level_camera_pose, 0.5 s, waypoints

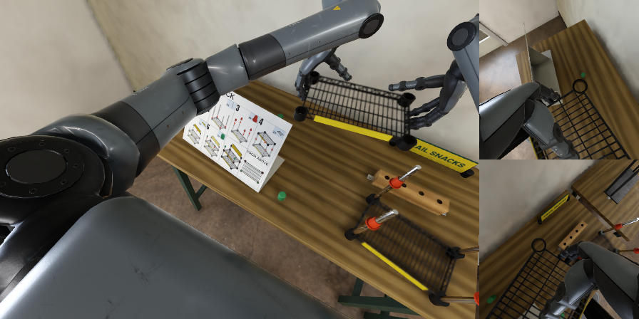R 438 414 432, -56 75 35, 71 66 -26, 96, tips 17 -13 122, 29 105 123, 6 107 125, -18 107 121. L 244 415 512, 57 81 -13, 77 -59 -26, 96, tips 17 13 122, 29 -105 124, 6 -107 125, -18 -107 121. Base. Camera 780, 0 85 52, 100 0 0
R609603358444575535571566474096t500500500i500500500m500500500r500500500 L561604378557581487577441474096t500500500i500500500m500500500r500500500 B500500500

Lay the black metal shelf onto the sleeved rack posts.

R605602358440571537568570477087i499487503m500478503r501489503 L564602374561578486574437475088i500497498m500524501r502520503 B472504342
